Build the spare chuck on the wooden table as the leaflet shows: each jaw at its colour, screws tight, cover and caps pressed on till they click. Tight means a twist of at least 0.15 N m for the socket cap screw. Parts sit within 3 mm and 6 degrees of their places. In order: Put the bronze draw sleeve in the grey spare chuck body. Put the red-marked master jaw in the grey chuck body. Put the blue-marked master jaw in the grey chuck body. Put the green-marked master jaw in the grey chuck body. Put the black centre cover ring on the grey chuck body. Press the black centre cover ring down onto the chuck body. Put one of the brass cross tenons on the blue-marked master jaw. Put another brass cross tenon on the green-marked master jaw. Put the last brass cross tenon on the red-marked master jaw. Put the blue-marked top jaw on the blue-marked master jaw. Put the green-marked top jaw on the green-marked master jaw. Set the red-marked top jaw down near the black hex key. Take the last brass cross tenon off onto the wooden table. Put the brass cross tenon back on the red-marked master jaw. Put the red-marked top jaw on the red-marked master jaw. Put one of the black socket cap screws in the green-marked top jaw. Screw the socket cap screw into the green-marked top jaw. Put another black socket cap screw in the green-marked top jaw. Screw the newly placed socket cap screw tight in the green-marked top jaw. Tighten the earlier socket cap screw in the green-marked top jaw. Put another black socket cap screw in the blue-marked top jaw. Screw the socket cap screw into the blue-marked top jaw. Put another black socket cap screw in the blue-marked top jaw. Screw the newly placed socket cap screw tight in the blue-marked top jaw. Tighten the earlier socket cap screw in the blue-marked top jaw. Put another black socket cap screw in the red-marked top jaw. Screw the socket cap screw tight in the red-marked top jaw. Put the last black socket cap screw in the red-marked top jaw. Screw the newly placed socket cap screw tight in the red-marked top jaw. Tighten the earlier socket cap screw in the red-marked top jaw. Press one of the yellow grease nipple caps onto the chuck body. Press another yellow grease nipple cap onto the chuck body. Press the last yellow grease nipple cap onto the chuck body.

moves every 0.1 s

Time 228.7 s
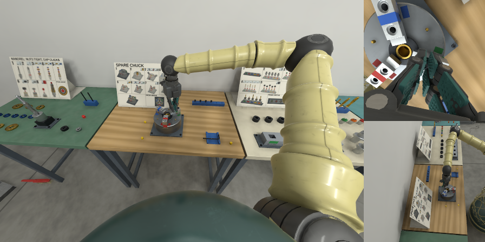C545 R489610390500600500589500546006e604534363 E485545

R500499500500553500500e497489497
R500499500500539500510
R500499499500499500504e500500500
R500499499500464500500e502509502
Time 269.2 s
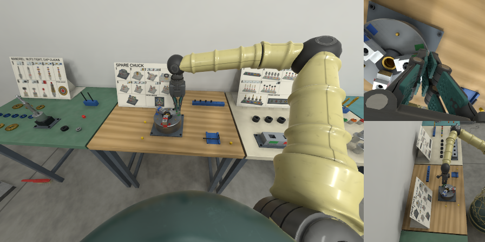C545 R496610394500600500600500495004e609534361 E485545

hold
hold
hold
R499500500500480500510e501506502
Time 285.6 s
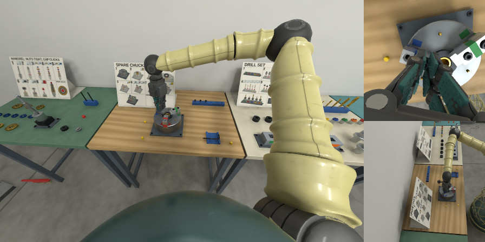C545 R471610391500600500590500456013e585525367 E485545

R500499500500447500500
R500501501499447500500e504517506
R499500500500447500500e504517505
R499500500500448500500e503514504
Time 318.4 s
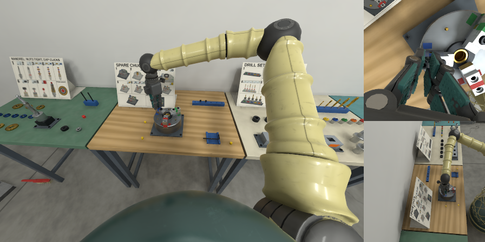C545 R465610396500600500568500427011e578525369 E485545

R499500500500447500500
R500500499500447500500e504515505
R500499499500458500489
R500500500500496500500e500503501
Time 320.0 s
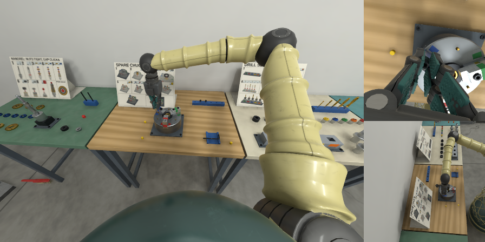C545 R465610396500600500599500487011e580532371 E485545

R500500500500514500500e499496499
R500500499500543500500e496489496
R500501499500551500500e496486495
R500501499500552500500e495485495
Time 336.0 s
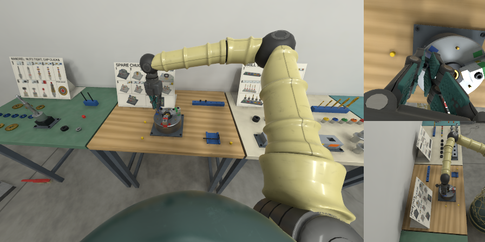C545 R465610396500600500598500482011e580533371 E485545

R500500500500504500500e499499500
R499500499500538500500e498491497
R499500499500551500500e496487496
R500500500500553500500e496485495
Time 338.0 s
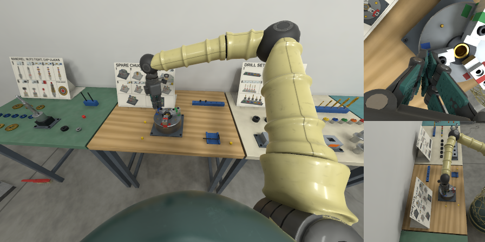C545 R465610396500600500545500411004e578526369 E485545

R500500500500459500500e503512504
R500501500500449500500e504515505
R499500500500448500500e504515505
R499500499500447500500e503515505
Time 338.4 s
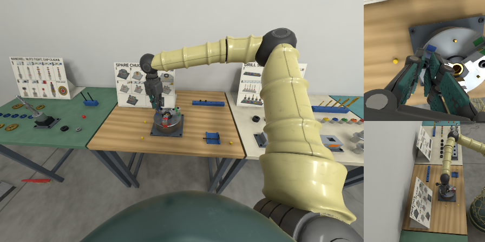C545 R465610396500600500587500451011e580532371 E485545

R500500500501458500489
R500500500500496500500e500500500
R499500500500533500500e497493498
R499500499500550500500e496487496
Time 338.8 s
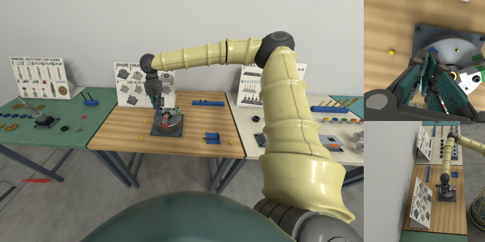C545 R465610396500600500595500470003e580532371 E485545

R500500499500553500500e496485495
R500500500500552500500e496486495
R500500500500550500500e495486495
R500500500500534500500
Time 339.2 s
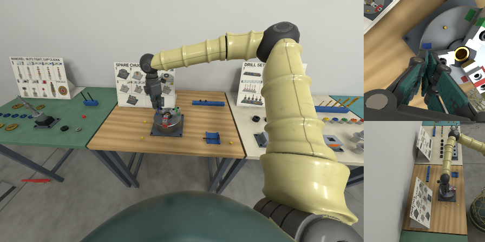C545 R465610396500600500546500411003e578526369 E485545

R500500499500514500500
hold
hold
R500500500500477500510e502509504
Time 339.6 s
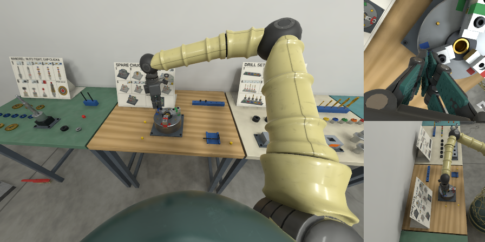C545 R465610396500600500535500406003e578524368 E485545

R500500500500455500505e504515506
R500500500500448500500e504516506
R500500500500448500500e504516505
R499500500500448500500e503515505
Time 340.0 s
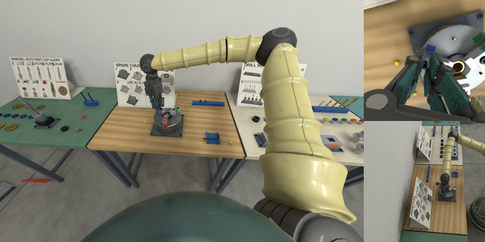C545 R465610396500600500583500445011e580531371 E485545

R500500500500449500489e503514504
R500500500500479499500
R500500499500522500500e498496499
R499500499500546500500
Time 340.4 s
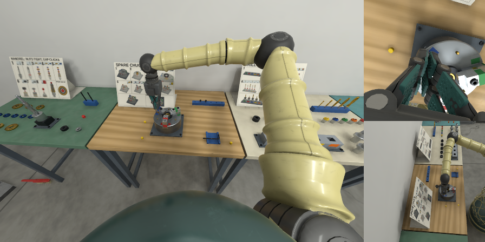C545 R465610396500600500597500477003e580533371 E485545

R500500499500552500500e496486496
R500500500500552500500e496488496
R500500500500552500500e496486495
R500500500501532500510
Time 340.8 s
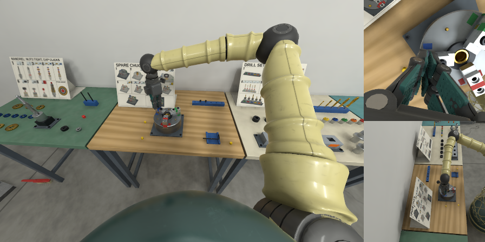C545 R465610396500600499552500415003e578527369 E485545

R500500500501491500505e500503501
R499500500500460500500
R500501500500449500500e504515505
R500500500500447500500e504517506
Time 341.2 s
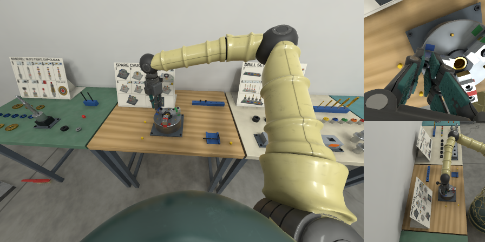C545 R465610396500600500582500443011e579530370 E485545

R500500500500448499500e503515505
R500500500500458500489
R499500499500496500500e500503501
R500500500500534500500e498493498
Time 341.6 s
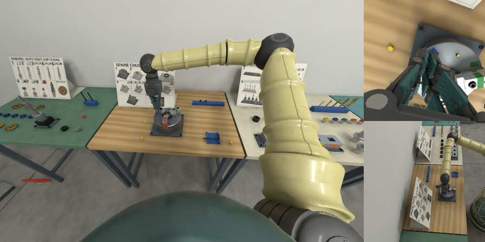C545 R465610396500600500599500487003e580534371 E485545

R500500500500549500500e496486496
R500500499500552500500e496485495
R500500499500553500500e496485495
R500500499500550500510e495486495
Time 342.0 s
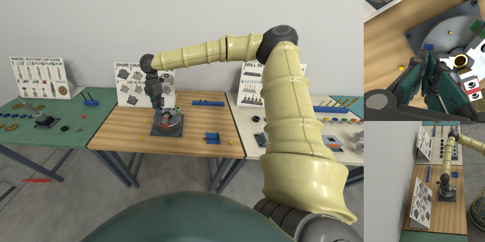C545 R465610396500600500562500422003e579528370 E485545

R500500499500516500505
R499500500500475500500e502508503
R500501500500453500500e504516506
R500501501500448500500e504516505
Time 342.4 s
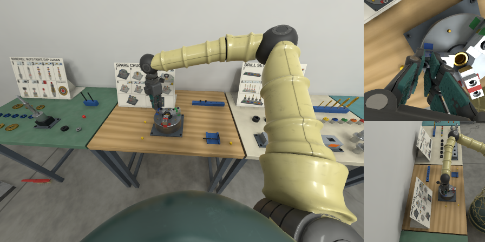C545 R465610396500600500574500433011e579530370 E485545

R500501500500447500500e503515505
R499500500500447500500e503515505
R500500500500471500489
R500500500500514500500
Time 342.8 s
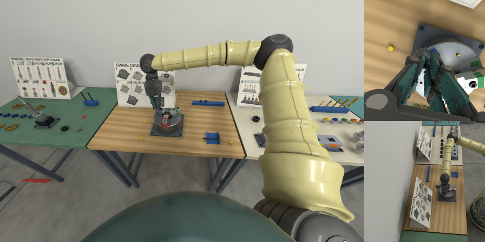C545 R465610396500600500600500492011e581535372 E485545

R500500499501543500500e497488496
R499500499501551500500e497488496
R500500500500552500500e496487496
R500500500500552500500e495485495
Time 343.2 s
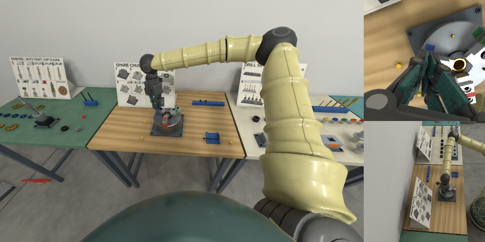C545 R465610396500600500578500437003e579529370 E485545

R500500500500540500510
R500499500500500500505e500500500
R500500499500464500500e504512504
R500501500500450500500e504515505
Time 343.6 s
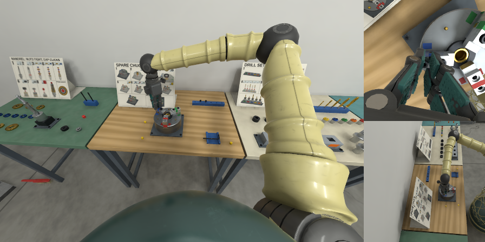C544 R465610396500600500559500419011e579529370 E485545

R499500500500447500500e504515505
R499500500500447500500e503515505
R500500500500453500489
R500500500500488500500e501503501
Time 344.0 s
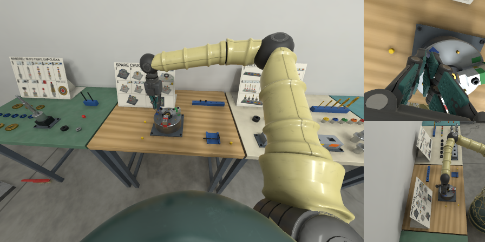C545 R465610396500600500599500484007e581534372 E485545

R500500499500528500500e498495499
R500500499500548500500e497487496
R500500499500552500500e496485495
R500500500500552500500e495486495
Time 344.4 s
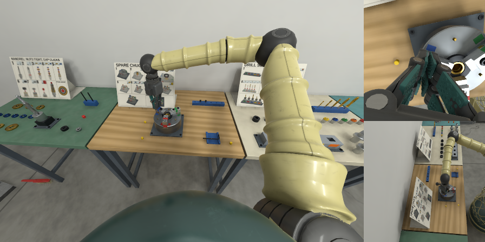C545 R465610396500600500585500447003e580530370 E485545

R500500500500552500510e495486495
R500500500500525500505
R499500500500482500500e501505502
R500501500500456500500e503514505
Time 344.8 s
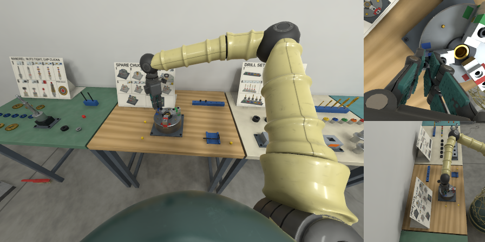C544 R465610396500600500557500418011e579528370 E485545

R500500500500448500500e504516506
R500500500500448500500e504515505
R499500500500448500500e504513504
R500500500500464500489
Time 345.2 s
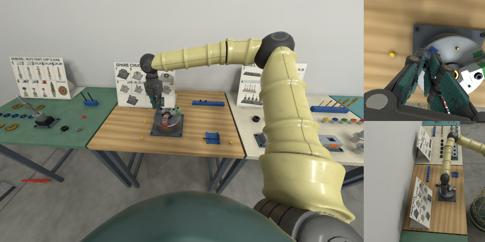C545 R465610396500600500598500483011e581534372 E485545

R500500500500504500500e499499500
R500500499501538500500e497491497
R499500499501551500500e496487496
R500500499500553500500e496486496
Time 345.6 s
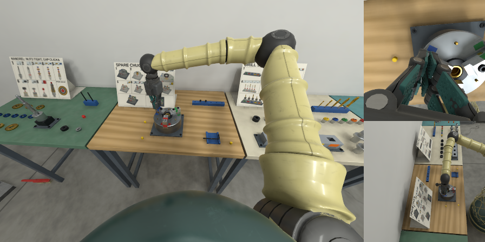C545 R465610396500600500586500448003e580531371 E485545

R500500500500552500500e496485495
R500500500500545500510
R500500500500508500505e499498499
R500500500500469500500e503511504
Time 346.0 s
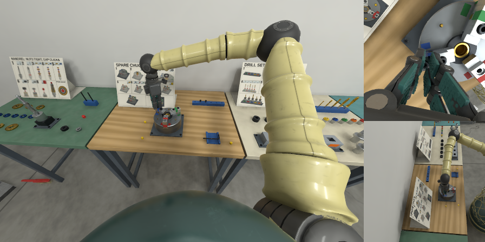C544 R465610396500600500549500413011e579527369 E485545

R500500500500451500500e504516506
R500500500500448500500e504515505
R499500499500448500500e503513504
R500500500500449499489e503513504
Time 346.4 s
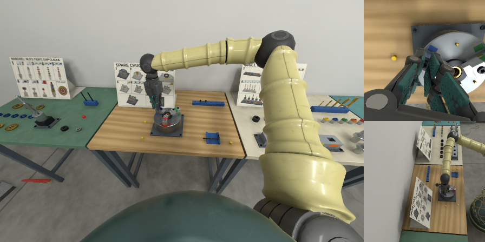C545 R465610396500600500596500471011e580533371 E485545

R500500500500479500500
R500500500500522500500e500494498
R500500500500546500500e497489497
R499500499500552500500e496487496
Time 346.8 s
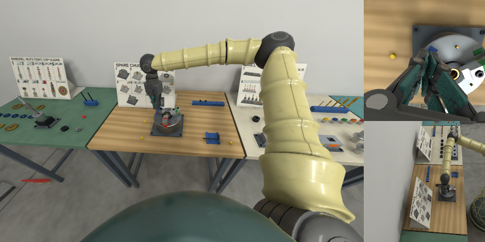C545 R465610396500600500591500459003e580533371 E485545

R499500499500552500500e496486495
R500500499500552500500e496486495
R500500500500542500500
R500500500500521500500
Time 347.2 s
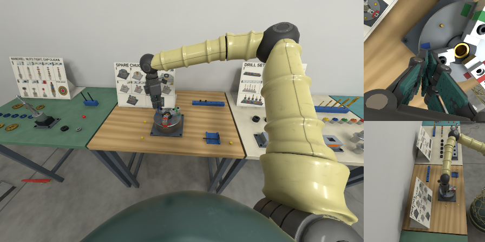C545 R465610396500600500540500408003e578526369 E485545

R500500500500506500500
hold
hold
R499500500500478500510e502508503
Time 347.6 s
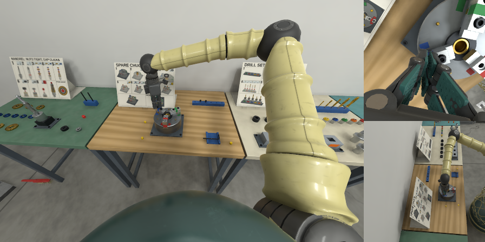C545 R465610396500600500535500406003e578526369 E485545

R499500500500456500505e504515505
R500500500500448500500e505516505
R500500500500448500500e504515505
R500500499500448500500e504514505
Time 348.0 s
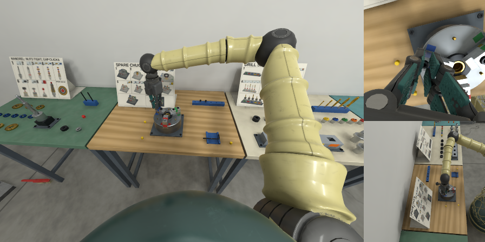C545 R465610396500600500588500453011e580532371 E485545

R500500500500450500489e503513504
R500500500500479500500
R500500500500521500500e498496499
R499500499501546500500
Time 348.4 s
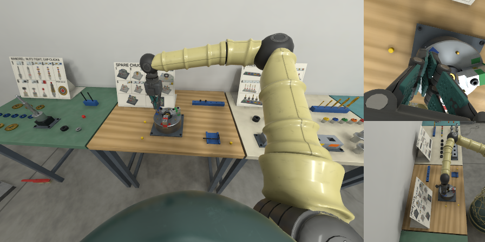C545 R465610396500600500597500477003e581534372 E485545

R499500499501552500500e496484495
R500500499500552500500e496488496
R500500500499552500500e496488496
R500500500500533500510
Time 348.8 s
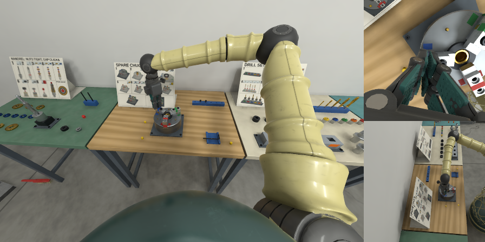C545 R465610396500600500553500415003e579528369 E485545

R500500499500491500505e500502501
R500500499500459500500e503512504
R500501501500449500500e504516505
R500500500500448500500e503515505
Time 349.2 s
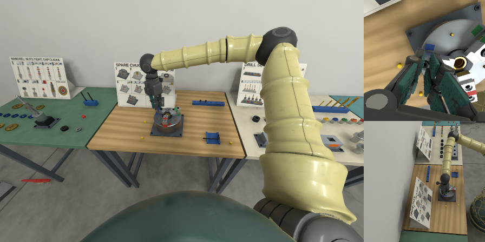C545 R465610396500600500582500442011e580531370 E485545

R500500500500447500500e503514505
R500500500500458499489
R500500500500496500500e499503501
R499500499500533500500e499494498
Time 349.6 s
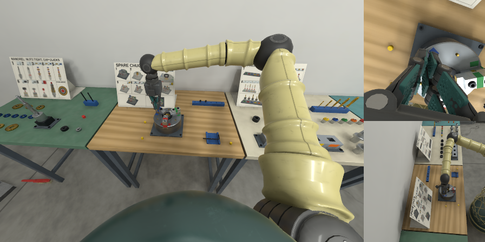C545 R465611396500600500600500493004e581535372 E485545

R499500499501550500500e497487496
R499500500501552500500
R500500500500552500500e496485495
R500500500500550500510e497489496
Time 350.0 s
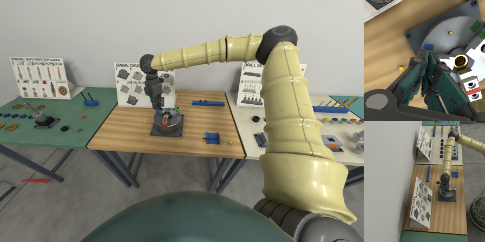C545 R465611396500600500562500422003e579529370 E485545

R500499499500517500505
R500500500500490500500
hold
hold
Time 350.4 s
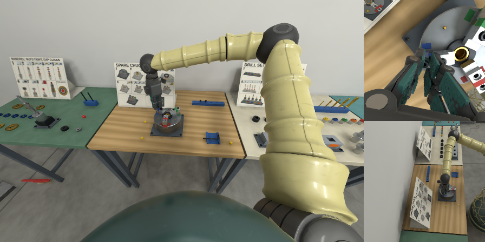C545 R465610396500600500554500416011e579528370 E485545

hold
hold
R499501500500483500500e502508503
R499501500501465500500
R500501500501459500500e503511504
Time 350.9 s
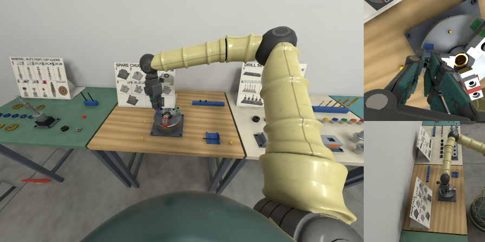C545 R465610396500600500574500433011e579530370 E485545

R500501500500459500500
R500501501500459500500e502513504
R500501500500465499489
R500501500500493500500
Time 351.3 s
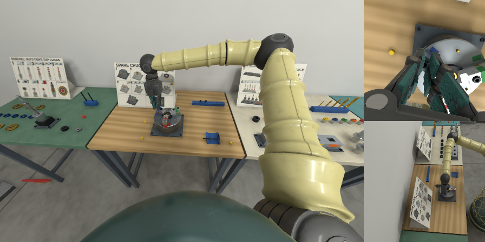C545 R465610396500600500599500486008e580535372 E485545

R500501500500521500500e500496499
R500501500500535500500
R500501500500538500500e498491497
R500501500500538500500
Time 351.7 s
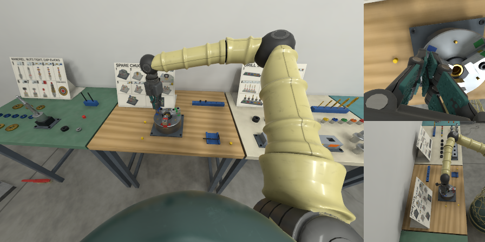C545 R465611396500600500585500447005e580532371 E485545

R500501500500538500500e498491497
R500501500501538500500
R500501500501537500500e497491497
R500501500501525500500
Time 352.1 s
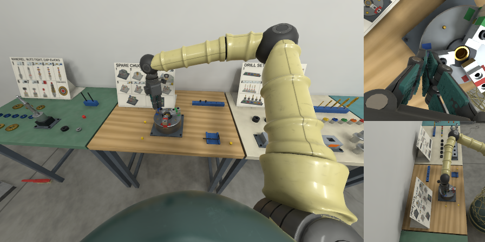C545 R465611396500600500547500412005e579528370 E485545

hold
hold
hold
R500500500500500500500
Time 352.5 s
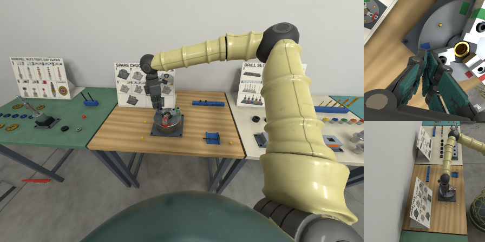C545 R465611396500600500542500409005e579527369 E485545

hold
hold
hold
R500500500501485500510e502505502
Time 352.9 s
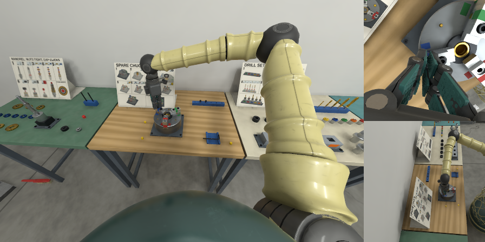C545 R465611396500600500546500411005e579527369 E485545

R500500500501463500504
R500500500500453500500e504513504
R500501499500451499500e504517505
R500500500500449499500
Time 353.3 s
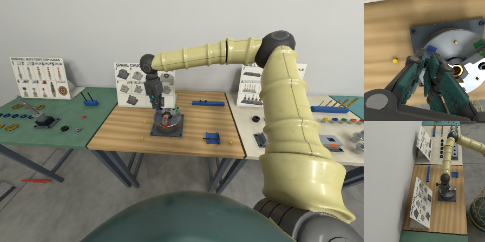C545 R465610396500600500593500463010e580532371 E485545

R500500500500450499490e503513504
R499500500500481500500
R500500500500522500500e499495499
R500500500500546500500e497489497
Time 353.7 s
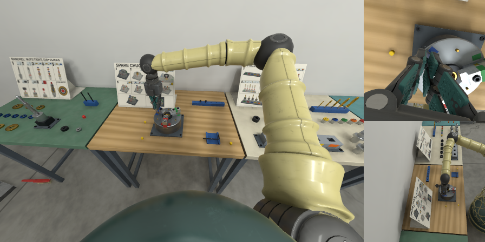C545 R465611396500600500598500478007e580535372 E485545

R500501500500553500500
R500500500500553501500e497485495
R500500500500552500500e497486495
R500500500500533500505
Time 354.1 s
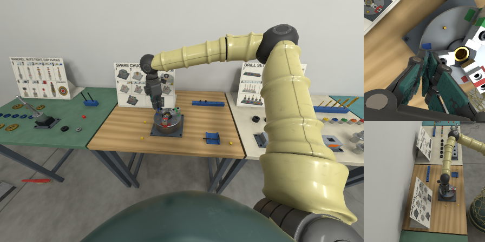C545 R465611396500600500548500413005e579528370 E485545

R500500500500492500500e501503501
R500500500500461500500e504512504
R500500500500450500500e503515505
R499500499500449500500e503515505
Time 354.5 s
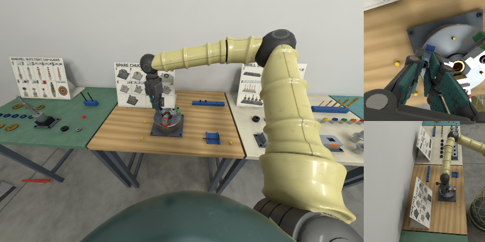C545 R465610396500600500587500451011e580532371 E485545

R499500500501448500500e504513504
R500500500501457499489
R500500500500496499500e498502501
R499500500500534500500e498496499
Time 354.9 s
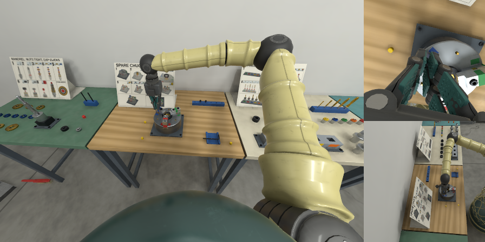C545 R465611396501600500598500480007e581535372 E485545

R500500500500550501500
R500500500500553501500e497485495
R500500500500553500500e496485495
R500500500500550500510e496486495
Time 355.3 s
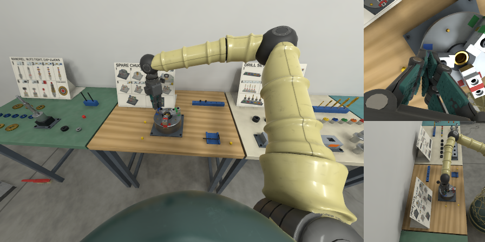C545 R465611396500600500556500417005e579529370 E485545

R500500500500518500505
R500500500500476500500e502508503
R500500500500454500500e504514505
R500500500501449500500e503514505
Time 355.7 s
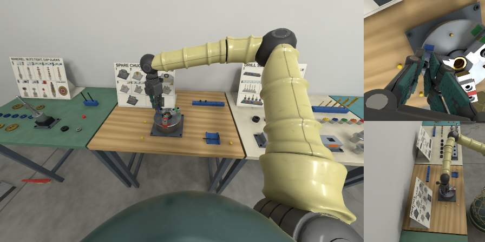C545 R465611396500600500575500434011e580531370 E485545

R499500500501448500500e503513504
R499500500500448499500e502513504
R500500500500472499489
R500500500500514500500e500497499
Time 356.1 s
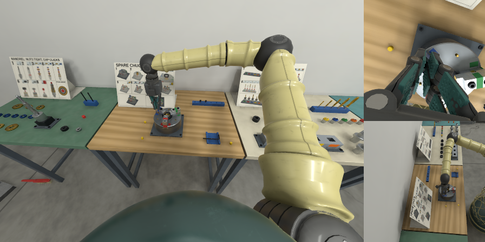C545 R465610396500600500599500489007e581536372 E485545

R500500499500542500500e498490497
R500500500500552500500e497487496
R500500500500553500500e498485495
R500500500500553500500e496485495
